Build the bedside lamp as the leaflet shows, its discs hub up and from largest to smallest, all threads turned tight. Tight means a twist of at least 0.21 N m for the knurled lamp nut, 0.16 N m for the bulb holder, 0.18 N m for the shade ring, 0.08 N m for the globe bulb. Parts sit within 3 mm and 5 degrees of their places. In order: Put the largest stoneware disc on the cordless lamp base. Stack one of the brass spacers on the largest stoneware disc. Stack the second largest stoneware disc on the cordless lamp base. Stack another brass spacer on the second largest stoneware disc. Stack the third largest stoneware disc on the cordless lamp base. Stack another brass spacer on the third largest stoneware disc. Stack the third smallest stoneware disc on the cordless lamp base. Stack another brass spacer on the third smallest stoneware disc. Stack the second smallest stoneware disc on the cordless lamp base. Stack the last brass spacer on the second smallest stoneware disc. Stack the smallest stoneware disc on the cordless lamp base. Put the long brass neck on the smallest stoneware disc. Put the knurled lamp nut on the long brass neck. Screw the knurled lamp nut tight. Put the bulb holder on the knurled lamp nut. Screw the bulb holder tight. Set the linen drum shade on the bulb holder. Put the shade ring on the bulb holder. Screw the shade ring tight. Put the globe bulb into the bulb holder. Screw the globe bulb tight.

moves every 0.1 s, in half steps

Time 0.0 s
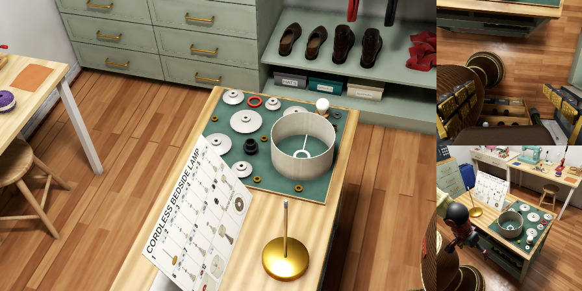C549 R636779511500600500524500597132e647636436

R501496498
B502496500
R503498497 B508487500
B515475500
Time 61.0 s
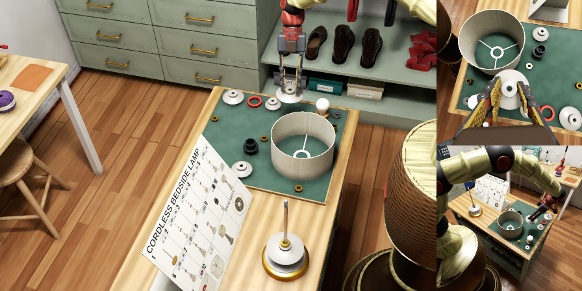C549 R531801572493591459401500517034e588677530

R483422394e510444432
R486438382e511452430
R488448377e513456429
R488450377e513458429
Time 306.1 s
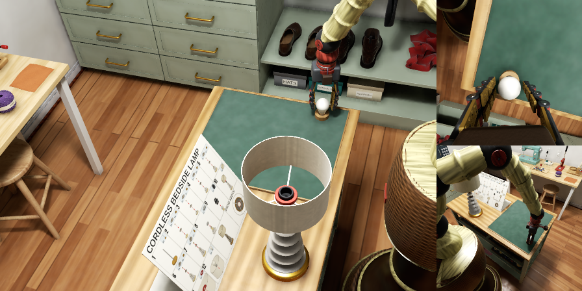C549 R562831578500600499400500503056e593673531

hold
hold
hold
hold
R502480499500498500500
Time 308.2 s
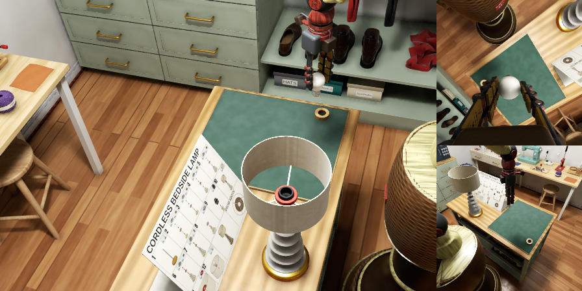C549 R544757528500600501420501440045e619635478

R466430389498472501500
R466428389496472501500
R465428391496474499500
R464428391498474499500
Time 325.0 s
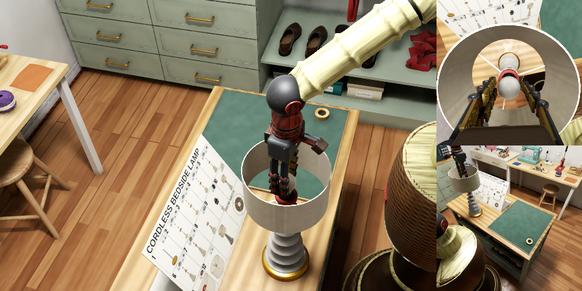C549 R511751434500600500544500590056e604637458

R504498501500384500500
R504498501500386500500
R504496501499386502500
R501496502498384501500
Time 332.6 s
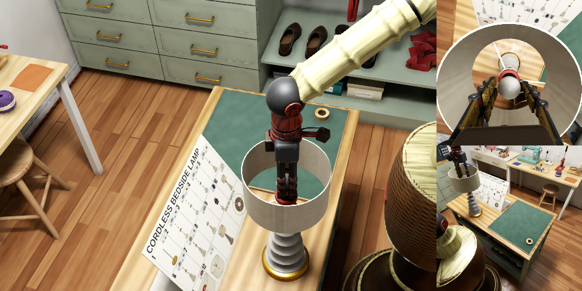C549 R511752434500600500506500600052e604637458

hold
hold
hold
hold
R504496501500528500500
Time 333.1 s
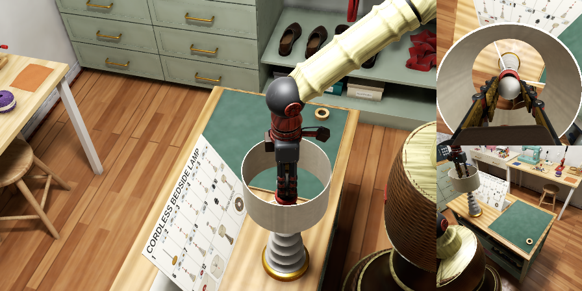C549 R511752434500600500505500600046e604637458

R504496501500560500500
R504496501500590500500
R504496501500608500500
R504496501500616500500
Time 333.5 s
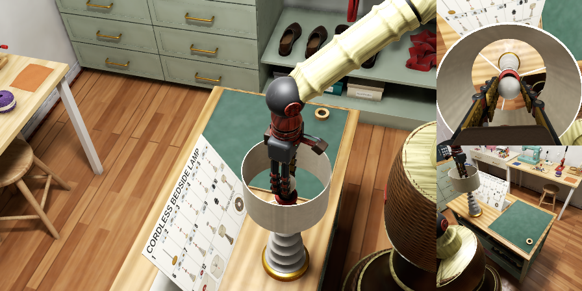C549 R511752434500600500559500581046e604637458

R504496501500618500500
R504496501500618500500
R504496501500616500500
R502496501501596498500
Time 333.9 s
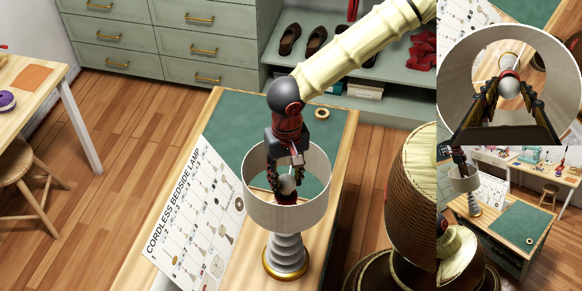C549 R512753434500600500599500511046e605637458

R502496501501570498500
R502496501500538500500
R501496502500514500497
hold
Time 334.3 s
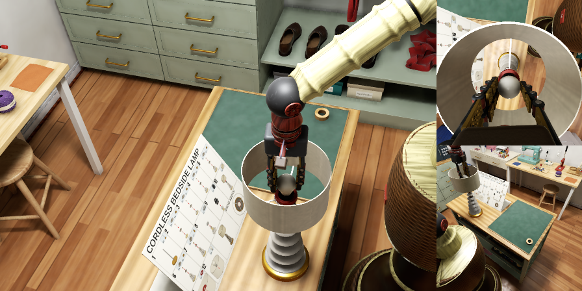C549 R512753434500600500598500479046e604637458

R503496503
hold
hold
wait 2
R503496503500514500500
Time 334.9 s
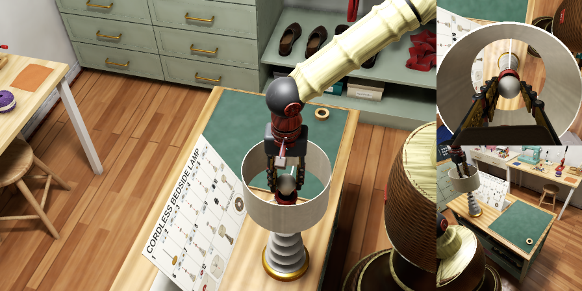C549 R512753434500600500598500479045e604637458

R503496503500526500500
R503496503500522500500
hold
hold
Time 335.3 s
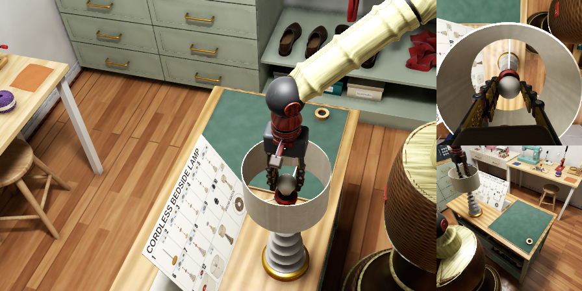C549 R512753434500600500594500467045e604637458

R503496503500502500512
hold
hold
hold
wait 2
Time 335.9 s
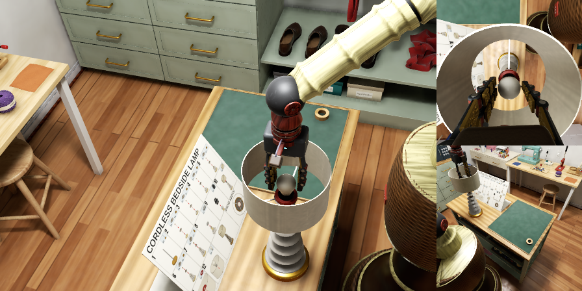C549 R512752434500600500594500466058e604637458

hold
hold
R502494501
R504478501
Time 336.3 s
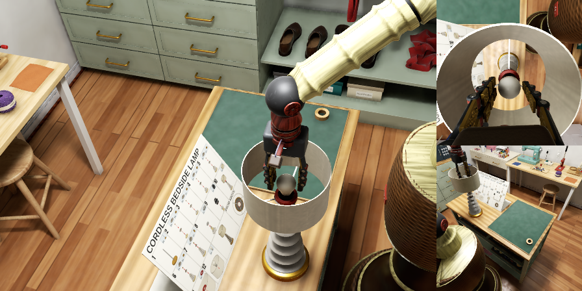C549 R511752434500600500594499466058e604637458

R504456501
R504420501
R508392502
R523372506
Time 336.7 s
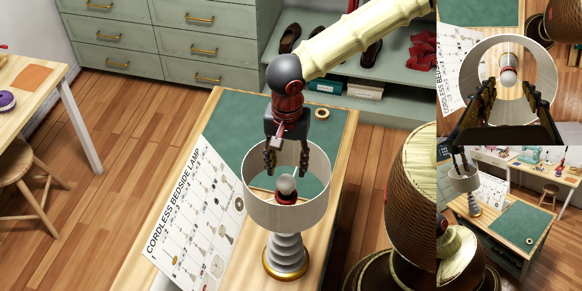C549 R512735434500600500594500466058e609635460

R542372512
R571390519
R597412524
R618444530
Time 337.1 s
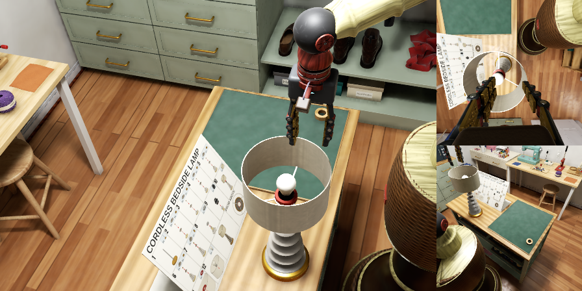C549 R528714437499600499594500466058e627631464

R626468532
R616488530
R599496525
R568502516
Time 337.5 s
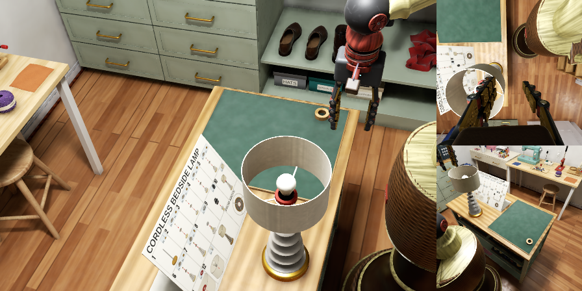C549 R550712443499600499594501466058e649631470

R541502511
hold
R507500504
R503498503
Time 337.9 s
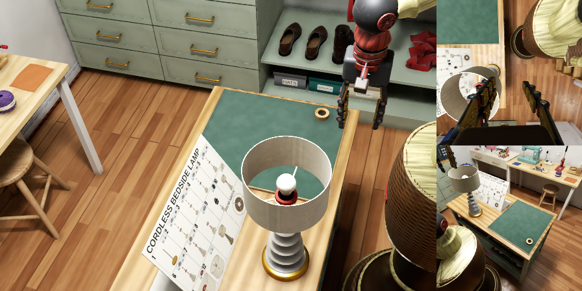C549 R553712443500600500594500466058e654632471

hold
hold
hold
R506498502
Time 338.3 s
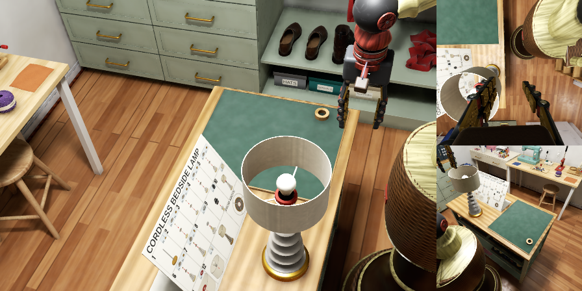C549 R553712444500600500594500466058e654632471

hold
hold
hold
hold
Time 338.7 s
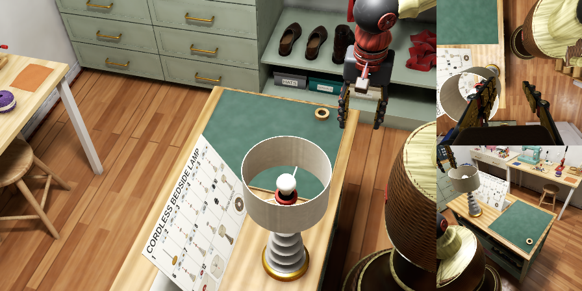C549 R553712443500600500594500466058e654632471

hold
hold
hold
hold
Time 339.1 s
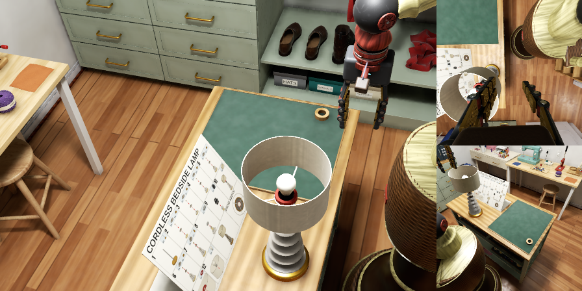C549 R553712443500600500594500466058e654632471

done
